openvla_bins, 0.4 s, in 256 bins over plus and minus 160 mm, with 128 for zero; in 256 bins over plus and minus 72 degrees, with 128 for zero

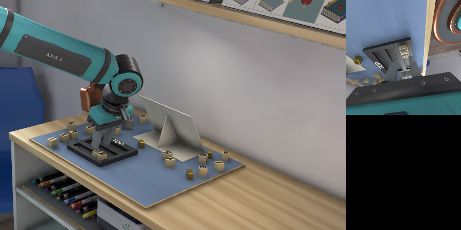R -192 72 1551, -32 76 57, -70 21 -68, 29. Camera 1490, 7 -93 -36

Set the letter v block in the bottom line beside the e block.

215 135 123 124 134 126 67
